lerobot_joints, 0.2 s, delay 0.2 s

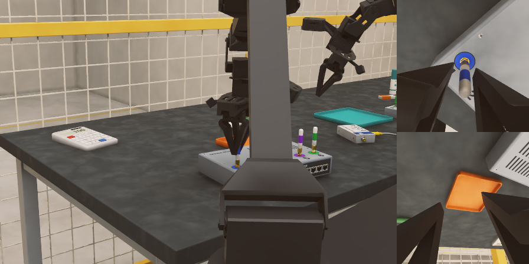R joints 39 8 104 -11 43 17, 441 -197 160, 43 17 -89, -46 89 -5, 36. L joints 45 35 71 0 75 -113, 418 110 84, -1 1 -100, 37 -93 -1, 19. Camera -217 846 376, 69 -68 -26, -70 -71 2
{"right_j1.pos": 39.0, "right_j2.pos": 7.7, "right_j3.pos": 103.5, "right_j4.pos": -11.3, "right_j5.pos": 43.1, "right_j6.pos": 17.4, "right_grip.pos": 54, "left_j1.pos": 45.1, "left_j2.pos": 35.3, "left_j3.pos": 70.7, "left_j4.pos": 0.2, "left_j5.pos": 74.7, "left_j6.pos": -113.0, "left_grip.pos": 28}

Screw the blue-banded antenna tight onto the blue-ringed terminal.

{"right_j1.pos": 39.0, "right_j2.pos": 7.7, "right_j3.pos": 103.5, "right_j4.pos": -11.3, "right_j5.pos": 43.2, "right_j6.pos": 17.4, "right_grip.pos": 54, "left_j1.pos": 45.1, "left_j2.pos": 35.4, "left_j3.pos": 70.7, "left_j4.pos": 0.2, "left_j5.pos": 75.2, "left_j6.pos": -62.3, "left_grip.pos": 28}
